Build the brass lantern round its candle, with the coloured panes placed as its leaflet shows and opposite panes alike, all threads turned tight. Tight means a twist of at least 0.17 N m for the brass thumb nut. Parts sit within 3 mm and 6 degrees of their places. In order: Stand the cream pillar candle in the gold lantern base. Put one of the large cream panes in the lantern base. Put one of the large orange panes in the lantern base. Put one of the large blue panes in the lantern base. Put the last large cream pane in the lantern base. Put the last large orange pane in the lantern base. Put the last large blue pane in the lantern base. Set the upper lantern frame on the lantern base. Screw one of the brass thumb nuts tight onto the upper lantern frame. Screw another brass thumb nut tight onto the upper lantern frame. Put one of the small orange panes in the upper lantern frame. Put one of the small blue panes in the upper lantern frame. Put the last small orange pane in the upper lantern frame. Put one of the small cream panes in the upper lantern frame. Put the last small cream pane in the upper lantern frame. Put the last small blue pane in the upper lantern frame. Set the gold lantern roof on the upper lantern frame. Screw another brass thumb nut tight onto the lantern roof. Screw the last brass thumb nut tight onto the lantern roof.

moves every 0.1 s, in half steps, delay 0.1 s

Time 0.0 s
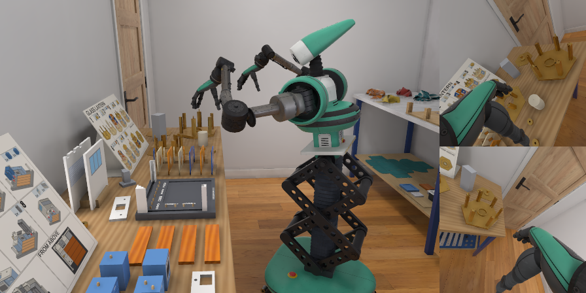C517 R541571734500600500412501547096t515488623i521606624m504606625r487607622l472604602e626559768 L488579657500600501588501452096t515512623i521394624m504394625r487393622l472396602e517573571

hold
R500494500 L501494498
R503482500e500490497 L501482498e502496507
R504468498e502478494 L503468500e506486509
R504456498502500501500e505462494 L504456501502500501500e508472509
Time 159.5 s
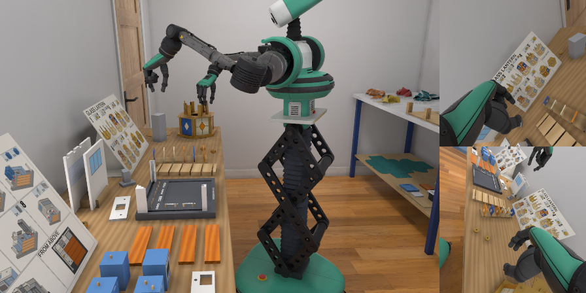C517 R488580674498600500441499420036t515522624i523573625m506573625r490540566l478539559e565526750 L445547582500600500595500469015t515474624i515432625m507457574r490460566l479461560e527530523

R516562392498476499500
R513570400500478500500
R516588412501480498500
R515592429500484500500
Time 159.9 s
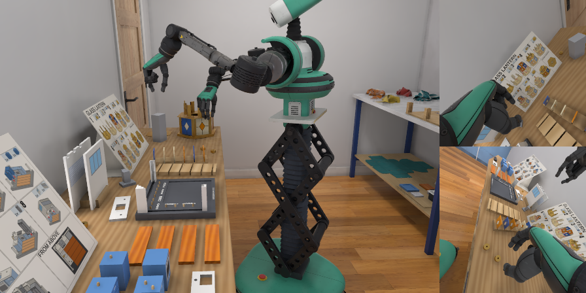C517 R491593650500600500456500410036t515522624i523573625m506573625r490540566l478539559e552531739 L445547582500600500595500469015t515474624i515432625m507457574r490460566l479461560e527530523

R510592453499490502500e479546462
R506584475e489540474
R503564492e498532486
R502540501500500500500e502522494
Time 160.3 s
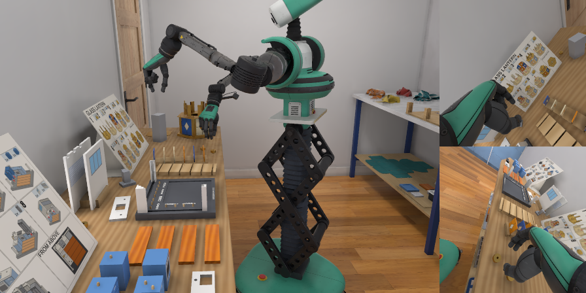C517 R494612639500600500464500407036t515522624i523573625m506573625r490540566l478539559e546541729 L445547582500600500595500469015t515474624i515432625m507457574r490460566l479461560e527530523

R500516503e501508498
hold
hold
R500500500
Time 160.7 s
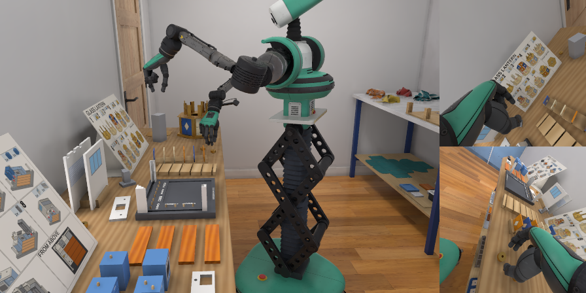C517 R494618639500600500464500407036t515522624i523573625m506573625r490540566l478539559e546544729 L445547582500600500595500469015t515474624i515432625m507457574r490460566l479461560e527531523

hold
hold
L500498503
hold
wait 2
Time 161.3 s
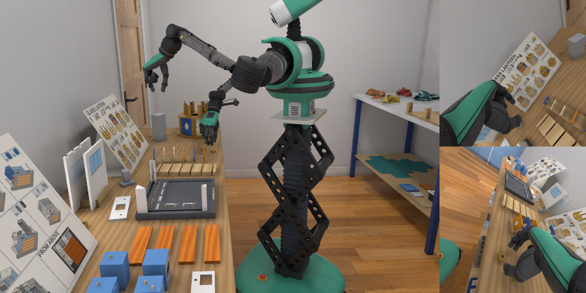C517 R494618639500600500464500407036t515522624i523573625m506573625r490540566l478539559e546544729 L445547582500600500595500469015t515474624i515432625m507457574r490460566l479461560e527530523

hold
hold
L500500500
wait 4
R501506498499510502500
R504514495499522502500
R505520494500526500500
R505526494500522500500
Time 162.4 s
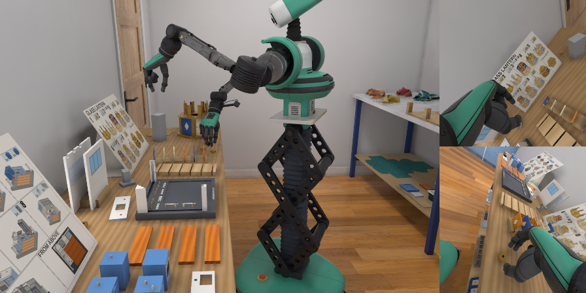C517 R494619638500600500457500410036t515522624i523573625m506573625r490540566l478539559e546544729 L445547582500600500595500469015t515474624i515432625m507457574r490460566l479461560e527530523

R504534495500514500500
R501534498
R500522500
hold
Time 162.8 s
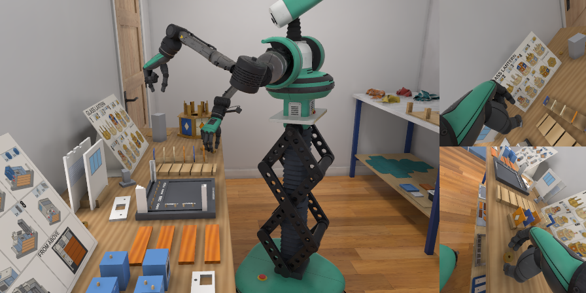C517 R495626637500600500447500415036t515522624i523573625m506573625r490540566l478539559e546548727 L445547582500600500595500469015t515474624i515432625m507457574r490460566l479461560e527530523

hold
hold
Rt500504500i500495500m500495500
hold
Ri500495500m500495500
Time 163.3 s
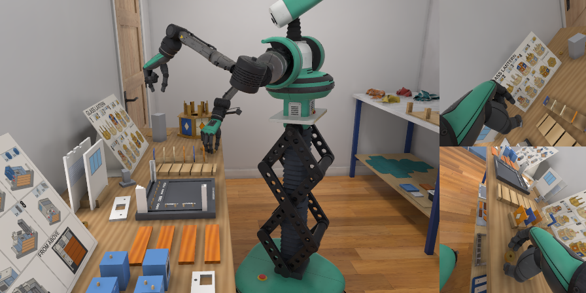C517 R495627637500600500447500415032t515524624i523570626m506570625r490540566l478539559e547549727 L445547582500600500595500469015t515474624i515432625m507457574r490460566l479461560e527530523

Rt500503500i500495500m500495500
Rt500503500i500495500m500495500
Ri500494500m500495500
Rt500503500i500494500m500495500
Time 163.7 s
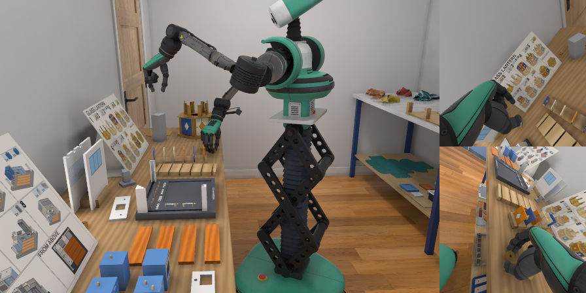C517 R495627637500600500447500415022t515527624i523564626m506564625r490540566l478539559e547549727 L445547582500600500595500469015t515474624i515432625m507457574r490460566l479461560e527530523

Rt500503500i500494500m500499500
Rt500499501i500496500m500501500
Rt500504499i500498499m500498499
Rt501509498i499497498m500495498r500500497l501500498
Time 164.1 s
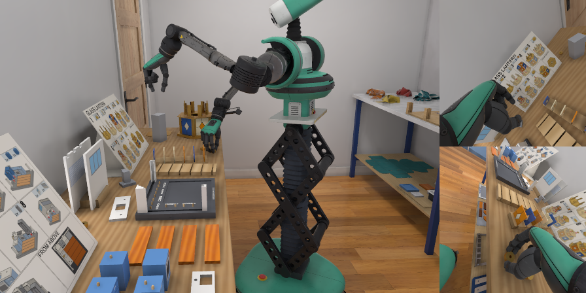C517 R495627637500600500447500415020t515527625i524560626m506563626r490540566l478539559e547549727 L445547582500600500595500469015t515474624i515432625m507457574r490460566l479461560e527530523

Rt501508498i499498499m500496499
Rt501505499m500497499r500500497l501500497
Rt501506498i500497499r500500497
Rt500507498r500500497l500500498
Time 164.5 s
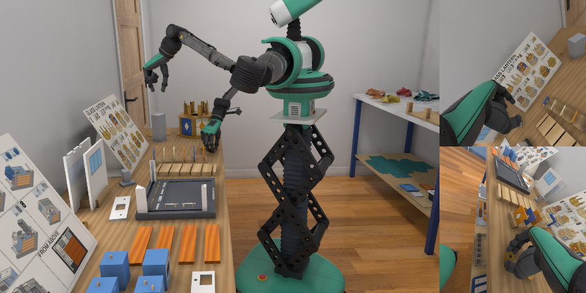C517 R495627637500600500447500415018t515528624i523560626m506562625r490540563l479539557e547549727 L445547582500600500595500469015t515474624i515432625m507457574r490460566l479461560e527530523

Rr500500497l500500498
Rt500508499i499495499m500495499r500500497l500500498
R500490500l501501498e497488500
R500474500
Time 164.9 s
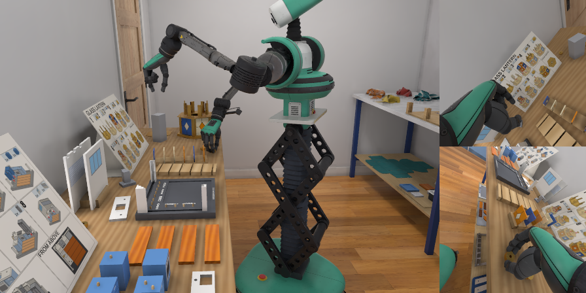C517 R495627637500600500447500415017t515528624i524560626m507562626r490540559l479540554e547549727 L445547582500600500595500469015t515474624i515432625m507457574r490460566l479461560e527530523

R500450503t501509498i499496499r500501498l500501498
R498430509500502500500
R494414525500508500500
R489406549500514500500m499495498r499501499l500501499e519446542
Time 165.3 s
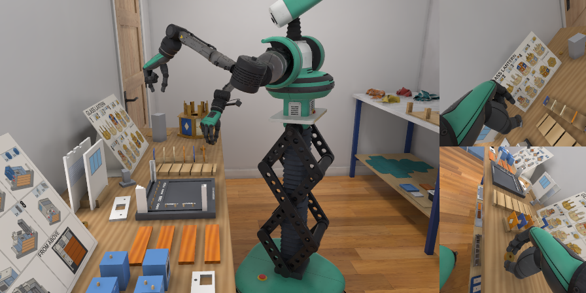C517 R495615639500600500446500416017t515528625i524559626m507562626r490541557l479541552e547543730 L445547582500600500595500469015t515474624i515432625m507457574r490460566l479461560e527530523

R486404569500520500500t500510497e530442550 L500498500
R484406578498524499500t500511497i499495498r500501499e537446550
R485412584500526497500t501512497i499494498m500494497r500502499
R481418588501526498500
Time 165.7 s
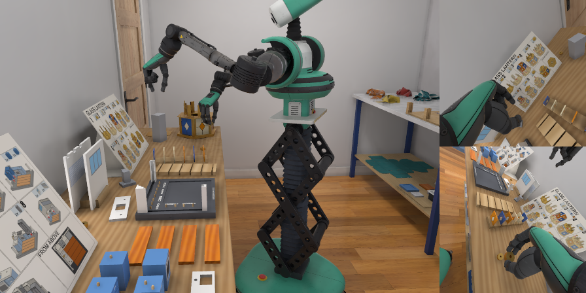C517 R491595654499600499434499425017t515529624i524559626m506562626r490541557l478542551e553532740 L445547582500600500595500469015t515474624i515432625m507457574r490460566l479461560e527530523

R478428596500528500500
R478440603500532500500t500512497
R479448609501534498500e550470533
R477452610501534498500
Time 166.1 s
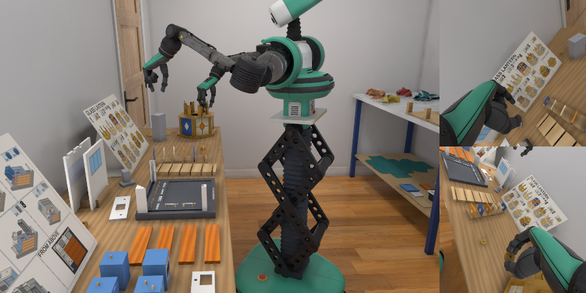C517 R487580675499600500418499442017t515529624i524559626m506561625r490543556l478542551e564525750 L445547582500600500595500469015t515474624i515432625m507457574r490460566l479461560e527530523

R475454611500532500500
R476458609500532500500
R476460612500534500500
R475468614501536498500
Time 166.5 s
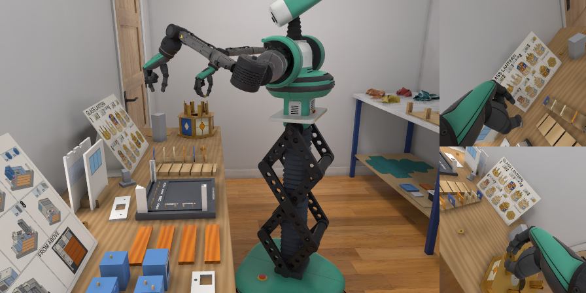C517 R482571699499600500407499464017t515529624i524559626m506561625r490543556l478542551e574521755 L445547582500600500595500469015t515474624i515432625m507457574r490460566l479461560e527530523

R475480616501536498500e524490508 Le498500499
R474490618500536500500e520492507
R474498618500536500500e514500505
R474500618502536501500e506498502
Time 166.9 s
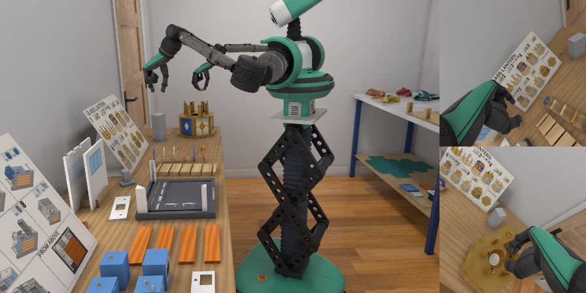C517 R476567724500600499400500490017t515529624i524559626m506561625r490543556l478542551e580519757 L445547582500600500595500469015t515474624i515432625m507457574r490460566l479461560e527530523

R477522608503532500500
R481552588502526501500
R487578558502518501500
R494588525
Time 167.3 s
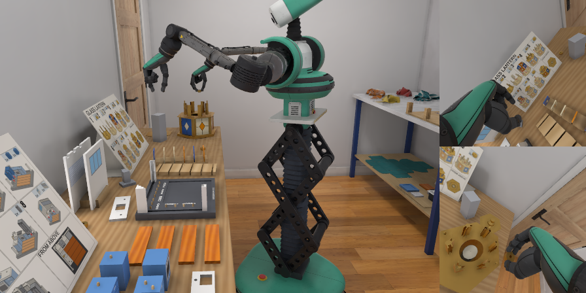C517 R472574746500600499401500512017t515529624i524559626m506561625r490543556l478542551e580521758 L445546582500600500595500469015t515474624i515432625m507457574r490460566l479461560e527530523

R499580504
R501560498500500500500
R500536497
hold
